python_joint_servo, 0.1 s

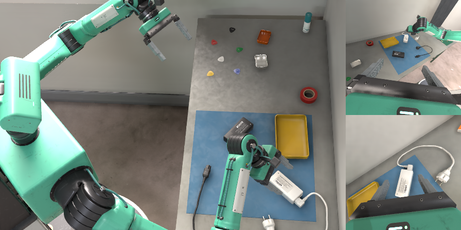R joints 36 48 -29 109 17 -108 -91, 613 -467 99, 35 -55 -75, -91 -41 -13, 82. L joints 61 28 -35 100 -85 80 -25, 609 45 304, 7 -84 -54, -100 -9 1, 110. Torso joints 583. Camera 11 -875 1627, 27 46 -85, 77 -63 -9
right.servo_j([0.626, 0.839, -0.513, 1.894, 0.302, -1.894, -1.590])
right.gripper.move(0.082)
left.servo_j([1.072, 0.490, -0.614, 1.745, -1.489, 1.402, -0.443])
left.gripper.move(0.110)
torso.move(0.583)

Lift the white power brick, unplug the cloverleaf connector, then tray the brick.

right.servo_j([0.678, 0.773, -0.589, 1.833, 0.207, -1.990, -1.537])
left.servo_j([1.072, 0.490, -0.613, 1.746, -1.488, 1.402, -0.443])
